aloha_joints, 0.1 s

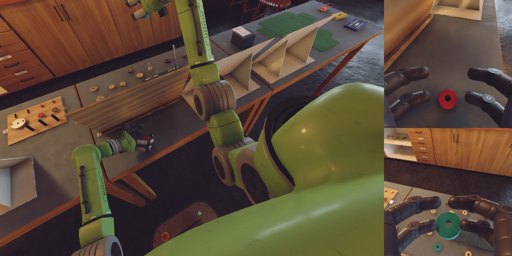R joints 10 29 70 41 55 -100 103, 750 -214 1209, 82 27 -50, 31 -95 0, 8, tips 18 -16 128, 18 8 127, -18 24 130, -18 -23 130. L joints -6 -29 74 48 82 -85 40, 512 -50 829, 25 -83 -50, -96 -29 0, 47, tips 18 32 131, 18 -31 131, -18 -31 130, -18 31 131. Torso joints 629. Base. Camera 93 -36 1461, 46 -27 -85, -51 -86 0
[-0.108, -0.511, 1.299, 0.839, 1.424, -1.491, 0.697, 0.37, 0.018, 0.032, 0.131, 0.018, -0.031, 0.131, -0.018, -0.031, 0.130, -0.018, 0.031, 0.131, 0.179, 0.499, 1.221, 0.712, 0.964, -1.745, 1.790, 0.06, 0.018, -0.016, 0.128, 0.018, 0.008, 0.127, -0.018, 0.024, 0.130, -0.018, -0.023, 0.130, 0.629, 0.000, 0.000, 0.000]

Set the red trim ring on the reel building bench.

[-0.108, -0.497, 1.270, 0.826, 1.424, -1.473, 0.665, 0.21, 0.018, 0.021, 0.131, 0.018, -0.021, 0.131, -0.018, -0.019, 0.130, -0.018, 0.019, 0.131, 0.179, 0.499, 1.221, 0.711, 0.964, -1.745, 1.790, 0.06, 0.018, -0.016, 0.128, 0.018, 0.008, 0.126, -0.018, 0.015, 0.127, -0.018, -0.015, 0.126, 0.629, 0.000, 0.000, 0.000]
